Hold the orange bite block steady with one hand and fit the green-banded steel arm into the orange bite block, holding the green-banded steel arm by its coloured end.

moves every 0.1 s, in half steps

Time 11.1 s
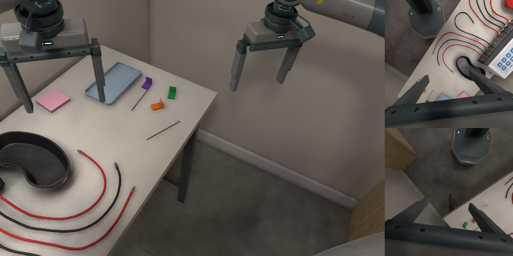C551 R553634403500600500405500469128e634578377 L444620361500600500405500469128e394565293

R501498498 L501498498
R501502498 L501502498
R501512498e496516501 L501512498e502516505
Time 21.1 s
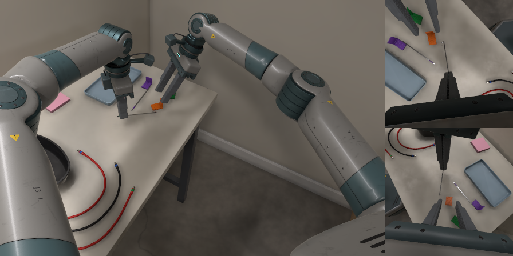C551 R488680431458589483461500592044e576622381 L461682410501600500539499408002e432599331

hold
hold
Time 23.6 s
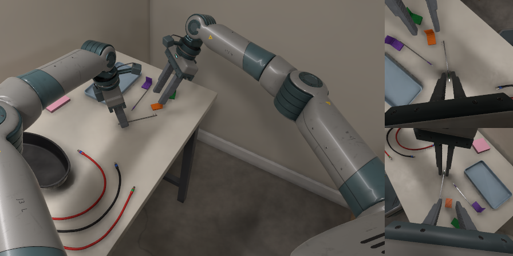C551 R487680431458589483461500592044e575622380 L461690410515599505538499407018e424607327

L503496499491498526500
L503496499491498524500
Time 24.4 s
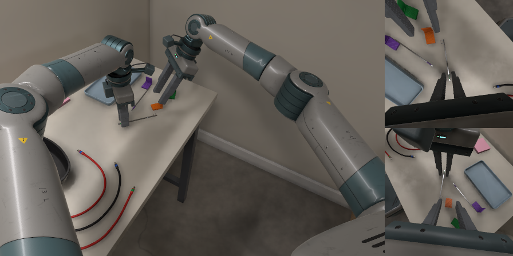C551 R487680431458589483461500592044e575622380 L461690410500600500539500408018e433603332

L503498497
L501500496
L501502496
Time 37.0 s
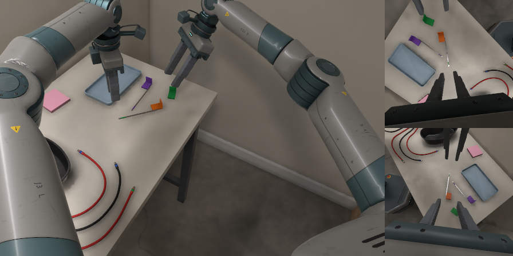C551 R496663434458589482461500592051e580612382 L455664414500600500539500408029e435592331

hold
hold
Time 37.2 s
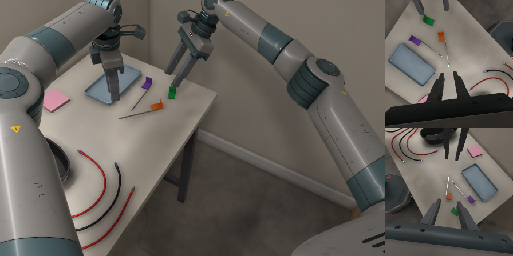C551 R496663434458589482461500592051e580612382 L455664414500600500539500408029e435592331

hold
hold
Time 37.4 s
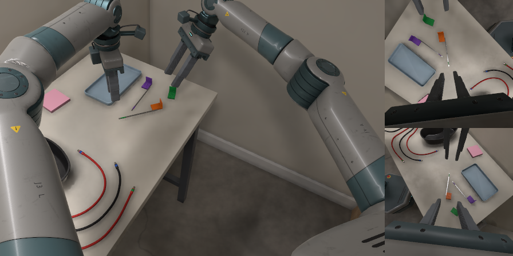C551 R496663434458589482461500592051e580613382 L455664414500600500539500408029e435592331

done
